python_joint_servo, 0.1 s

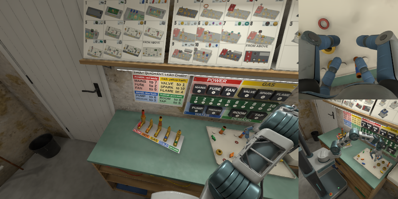R joints 34 11 42 73 0 66 -72, 537 -423 84, -1 1 -100, 88 47 0, 52, tips 0 -36 157, 35 0 157, 0 36 157, -35 0 157. Torso joints 550. Base. Camera 25 179 735, 78 15 -61, 19 -98 0
arm.servo_j([0.587, 0.189, 0.729, 1.275, -0.005, 1.149, -1.256])
arm.gripper.move(0.052)
arm.move_thumb(0.000, -0.036, 0.157)
arm.move_index(0.035, 0.000, 0.157)
arm.move_middle(0.000, 0.036, 0.157)
arm.move_ring(-0.035, 0.000, 0.157)
torso.move(0.550)
base.move(0.000, 0.000, 0.000)

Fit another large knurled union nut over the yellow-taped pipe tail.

arm.servo_j([0.653, 0.161, 0.889, 1.038, -0.004, 1.216, -1.295])
arm.move_thumb(0.000, -0.035, 0.157)
arm.move_index(0.036, 0.000, 0.157)
